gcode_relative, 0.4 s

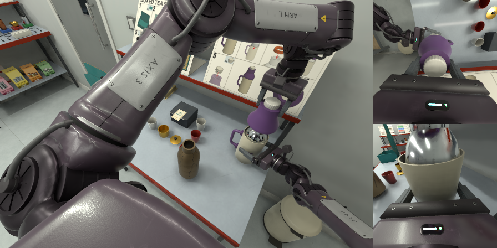R 621 110 92, 24 95 -20, 97 -25 0, 99. L 618 105 322, 0 0 -100, 6 100 0, 69. Base. Head 41 48. Camera 117 50 699, 50 44 -74, 66 -75 0

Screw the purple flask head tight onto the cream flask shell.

T1 G91 G1 X-0.1 Y0.8 Z-0.1 A0.0 B0.0 C0.0 S89.6
T2 G91 G1 X2.1 Y-1.2 Z-48.8 A0.2 B-0.2 C1.4 S58.9
